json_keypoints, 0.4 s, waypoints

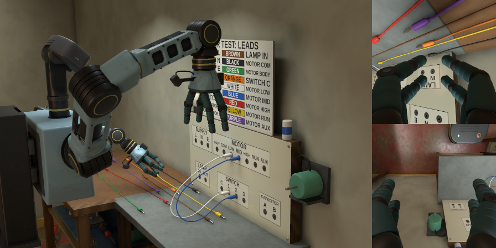R 320 -418 444, 0 0 -100, 0 100 0, 112, tips 19 -66 131, 19 66 131, -19 66 131, -19 -66 131. L 514 328 92, 62 -42 -66, 56 83 1, 21, tips 19 19 131, 19 -19 131, -19 -19 131, -19 19 131. Base. Camera -278 -1462 691, 45 87 -20, 88 -47 -3
{"right": {"points": [320.3, -418.5, 563.7, 320.1, -484.3, 443.7, 320.1, -352.6, 443.8], "thumb": [18.6, -65.9, 131.1], "index": [18.6, 65.7, 131.2], "middle": [-18.6, 65.7, 131.2], "ring": [-18.6, -65.7, 131.2]}, "left": {"points": [439.3, 377.8, 171.6, 525.4, 344.9, 92.1, 502.2, 310.7, 91.8], "thumb": [18.9, 18.7, 130.7], "index": [18.6, -18.8, 130.9], "middle": [-18.6, -19.0, 131.2], "ring": [-18.6, 19.2, 131.1]}, "base": [0.0, 0.0, 0.000]}

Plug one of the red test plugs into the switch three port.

{"right": {"points": [320.6, -418.3, 563.7, 320.4, -484.0, 443.6, 320.4, -352.3, 443.8]}, "left": {"points": [451.4, 334.7, 171.0, 499.7, 253.7, 94.1, 460.6, 240.9, 94.0], "thumb": [19.0, 18.7, 130.7], "index": [18.6, -18.2, 131.1], "middle": [-18.6, -18.5, 131.4]}, "base": [0.1, 0.0, 0.000]}
